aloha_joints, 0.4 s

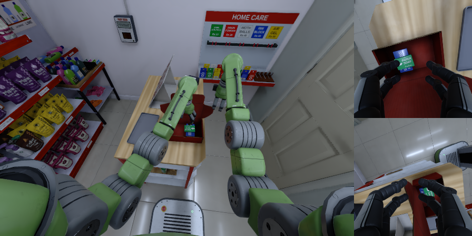R joints -1 30 62 21 61 -150 -99, 628 -194 1099, -1 -1 -100, -94 33 1, 22, tips 19 -19 146, 18 19 146, -18 19 146, -18 -18 146. L joints -23 18 60 31 54 -141 -29, 569 -5 1028, 1 0 -100, 28 96 0, 55, tips 19 35 147, 18 -36 147, -18 -36 147, -18 37 147. Torso joints 782. Base. Head 4 52. Camera 111 4 1623, 62 5 -79, 8 -100 0
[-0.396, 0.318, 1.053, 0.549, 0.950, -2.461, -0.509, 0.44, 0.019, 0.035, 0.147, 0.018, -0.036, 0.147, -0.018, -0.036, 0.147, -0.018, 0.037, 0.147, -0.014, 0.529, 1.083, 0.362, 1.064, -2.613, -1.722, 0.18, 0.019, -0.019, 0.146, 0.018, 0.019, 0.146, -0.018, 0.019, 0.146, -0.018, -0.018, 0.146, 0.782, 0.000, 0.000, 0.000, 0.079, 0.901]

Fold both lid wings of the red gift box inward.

[-0.247, 0.186, 1.250, 0.599, 1.199, -2.759, -0.979, 0.26, 0.019, 0.022, 0.145, 0.018, -0.021, 0.145, -0.018, -0.021, 0.145, -0.018, 0.022, 0.145, -0.066, 0.675, 0.873, 0.398, 1.007, -2.531, -2.070, 0.20, 0.019, -0.021, 0.147, 0.018, 0.021, 0.147, -0.018, 0.021, 0.147, -0.018, -0.021, 0.147, 0.783, 0.000, 0.000, 0.000, 0.078, 0.901]
